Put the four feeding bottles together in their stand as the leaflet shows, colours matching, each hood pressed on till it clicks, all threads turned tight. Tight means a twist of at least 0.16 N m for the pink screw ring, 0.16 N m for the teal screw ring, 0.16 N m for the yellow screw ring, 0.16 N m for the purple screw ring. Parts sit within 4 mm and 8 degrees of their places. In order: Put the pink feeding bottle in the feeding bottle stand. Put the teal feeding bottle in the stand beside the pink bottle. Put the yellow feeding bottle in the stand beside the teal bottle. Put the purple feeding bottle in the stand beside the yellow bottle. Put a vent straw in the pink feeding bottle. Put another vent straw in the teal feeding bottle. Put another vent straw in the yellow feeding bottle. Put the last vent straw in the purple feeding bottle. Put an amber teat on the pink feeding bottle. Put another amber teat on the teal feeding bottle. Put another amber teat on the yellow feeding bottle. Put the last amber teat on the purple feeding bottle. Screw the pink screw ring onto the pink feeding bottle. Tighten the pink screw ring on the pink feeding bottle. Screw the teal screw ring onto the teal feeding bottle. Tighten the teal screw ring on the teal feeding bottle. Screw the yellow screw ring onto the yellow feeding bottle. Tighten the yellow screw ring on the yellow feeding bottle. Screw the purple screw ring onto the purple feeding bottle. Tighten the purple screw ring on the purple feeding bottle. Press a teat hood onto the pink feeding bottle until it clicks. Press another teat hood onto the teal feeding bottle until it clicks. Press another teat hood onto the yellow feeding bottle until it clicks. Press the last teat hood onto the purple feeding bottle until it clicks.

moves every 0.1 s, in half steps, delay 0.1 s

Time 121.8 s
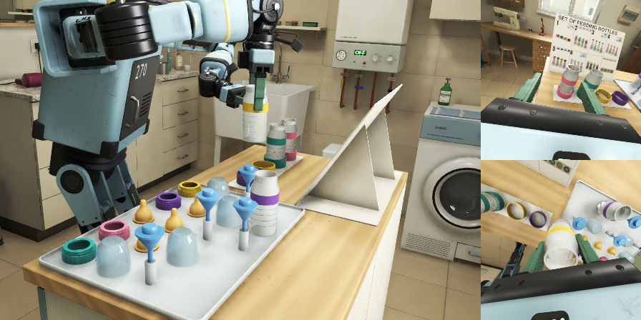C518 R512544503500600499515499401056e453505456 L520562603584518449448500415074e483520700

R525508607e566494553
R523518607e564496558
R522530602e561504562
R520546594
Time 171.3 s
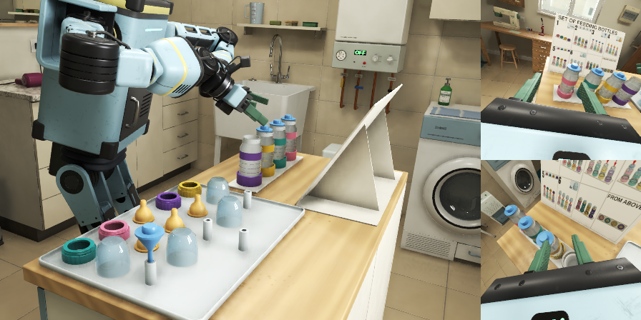C518 R514558520570565529536502407042e428517444 L520562603584517449448500415074e483520701

R461508393493504523500
R459506390493504523500
R459508390493506523500
R459506390491506522500
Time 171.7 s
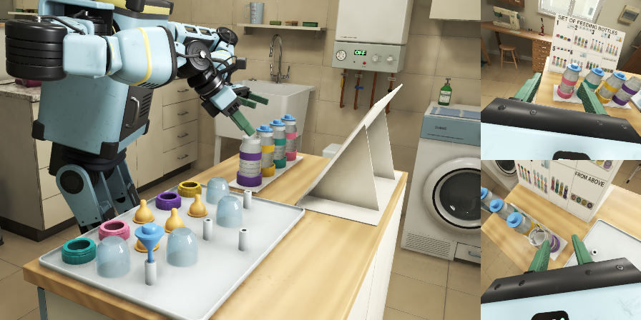C518 R505560497559577523533504406042e409514440 L520562603584518449448500415074e483520701

R459508390491506522500
R459508392493506523500
R459506392493506523500
R459506392493506523500
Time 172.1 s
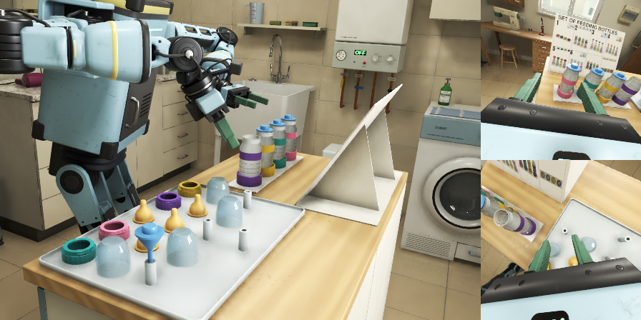C518 R496561474547587517528504404042e397512441 L520562603584518449448500415074e483520701

R457506390493506523500
R459506392493506523500e479504500
R459506392491506522500
R459504392491506522500
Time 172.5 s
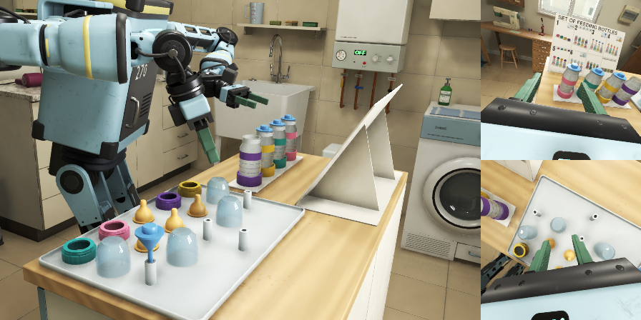C518 R487562450532594511524503403042e392512441 L520562603584518449448500415074e483520701

R457506391493506523500
R457504391493506523500
R459504392491506522500
R459506392491506522500
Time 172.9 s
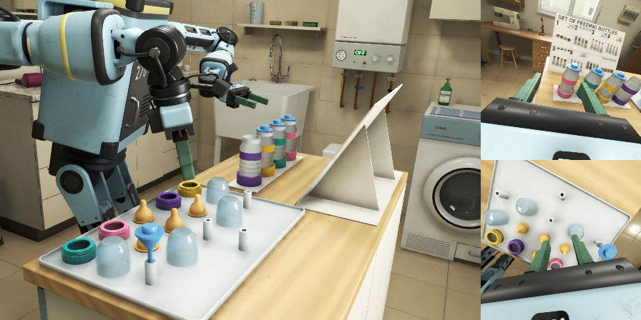C518 R478563426517598506519503402042e394512441 L520562603584518449448500415074e483520701

R458510394491506522500
R462516403492504521500
R469524420493504517500
R482528449495502511500
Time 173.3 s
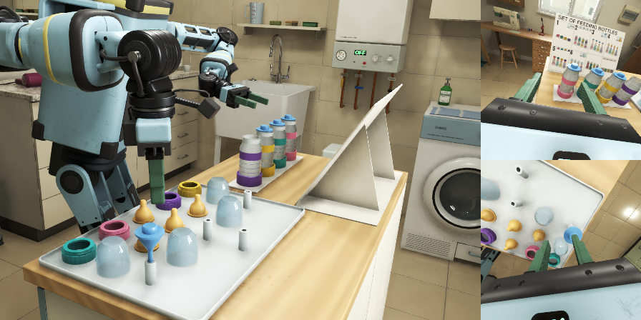C518 R469567406502600502515501401042e399512440 L520562603584518449448500415074e483520701

R492526477
R498516493497500503500
R500506500
hold
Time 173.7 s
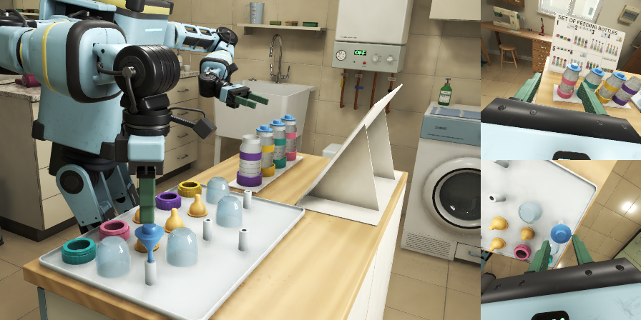C518 R468570403499600500515500401042e401513440 L520562603584518449448500415074e483520701

hold
hold
R502516499
R502528499
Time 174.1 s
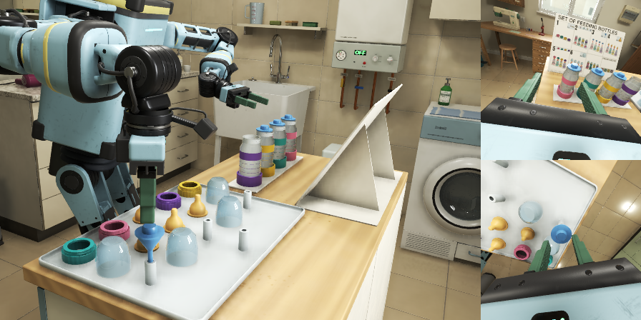C518 R468571403500600500515500401042e401513440 L520562603584518449448500415074e483520701

R502530499
R502526501
R502516501
hold
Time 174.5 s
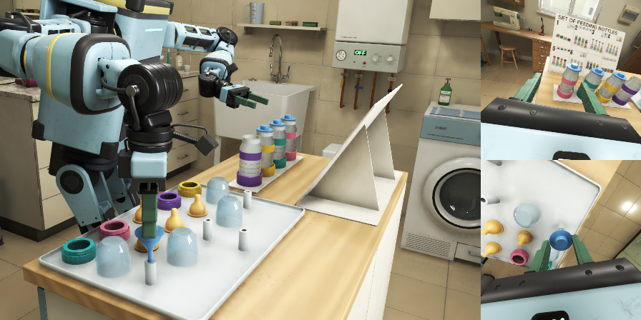C518 R469577403499600500515500401042e402513440 L520562603584518449448500415074e483520701

hold
R500500500500500500460
R500500500500500500460
R500500500500500500466
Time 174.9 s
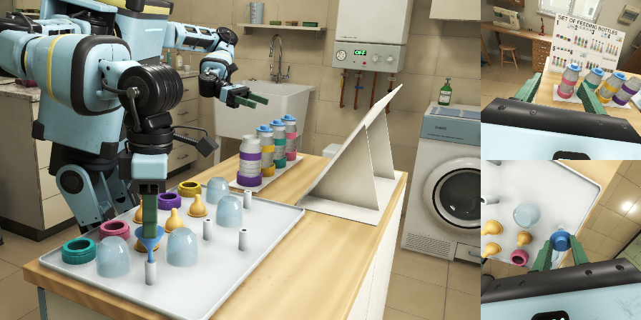C518 R469577403499600500515500401023e402513440 L520562603584518449448500415074e483520701

hold
hold
hold
R500480500
R500460500
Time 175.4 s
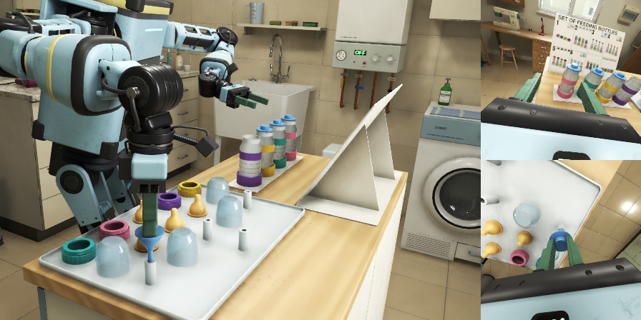C518 R469575403500600500515500401023e402513440 L520562603584518449448500415074e483520701

R500438500
R505426506
R512432529
R522444554500500500500
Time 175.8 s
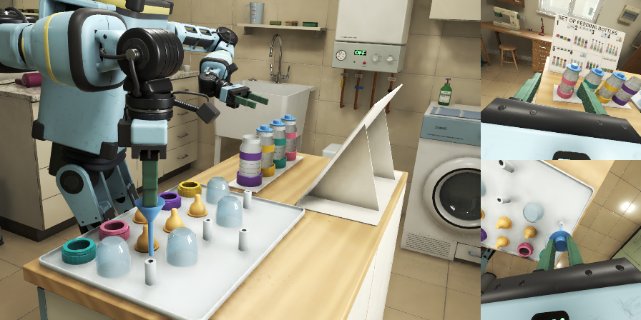C518 R470561406500600500515500401023e402512440 L520562603584518449448500415074e483520701

R529456577
R533466593
R535474600
R538478599502502499500
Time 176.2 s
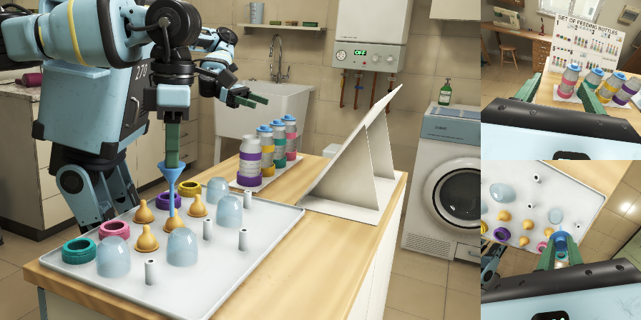C518 R477553424500600499515499401023e402511440 L520562603584518449448500415074e483520701

R537482601
R535484600
R535484600
R537484601e548492501
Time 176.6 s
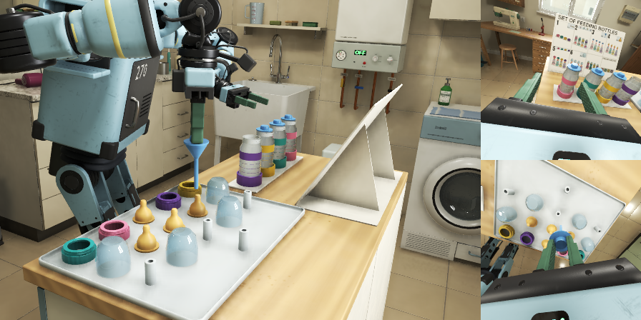C518 R484549446500600500514500401023e410512440 L520562603584518449448500415074e483520701

R537484602
R538482605
R537484602
R535484600
